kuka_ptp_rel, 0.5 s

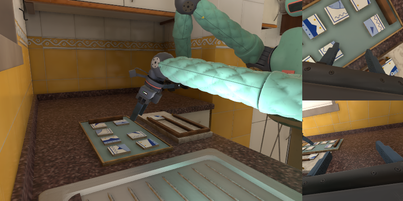R joints 123 2 134 139 -33 -117 22, 586 -507 1040, 99 12 -1, 12 -99 7, 110. L joints 81 19 -78 93 -113 74 32, 856 -146 983, 35 -32 -88, -67 -75 1, 66. Torso joints 630. Camera 1121 553 1189, -41 -89 -20, -91 42 0

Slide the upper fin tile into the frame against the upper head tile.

R: PTP_REL {A1 -0.04, A2 0.09, A3 -0.04, A4 -0.06, A5 -0.05, A6 -0.04, A7 0.03}
L: PTP_REL {A1 -5.16, A2 2.90, A3 7.52, A4 -12.75, A5 21.12, A6 -9.97, A7 -51.13}
